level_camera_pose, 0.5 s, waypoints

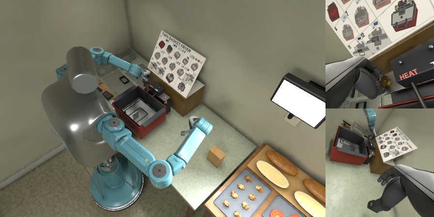R 154 1006 642, 0 100 0, -2 0 100, 58, tips 15 10 124, 21 84 125, 4 83 125. L -128 1149 1162, 0 100 0, -45 0 -89, 8, tips 10 -31 122, 20 -64 126, 5 -44 121. Base. Camera 2139, -1 78 62, 100 1 0
R538751410500600500498500600058t500500500i500500500m500500500 L468787541500600500455500411008t500500500i500500500m500500500 B500500500

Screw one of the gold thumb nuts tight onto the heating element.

R539751410500600500498500600059 L469787540500600500480500402038t505510501i501492500m499467504
